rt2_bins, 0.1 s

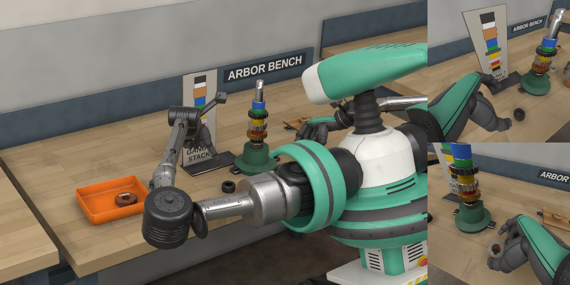R 470 -120 53, -2 50 -87, 100 5 1, 36, tips 15 11 124, 15 82 125, 6 43 74, -10 41 66, -21 39 59. L 498 192 134, -8 -49 -87, -98 19 -1, 68, tips 15 -5 124, 24 -88 125, 6 -89 125, -10 -40 66, -22 -39 60. Base. Camera -769 1017 957, 74 -49 -47, -54 -84 2

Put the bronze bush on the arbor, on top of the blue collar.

0 128 128 128 128 128 128 158 128 128 128 128 128 128 128 128 128 128 128 128 128 128 128 128 128 128 128 128 128 74 128 128 128 128 128 128 128 128 128 128 128 128 128 128 128 128 128 128
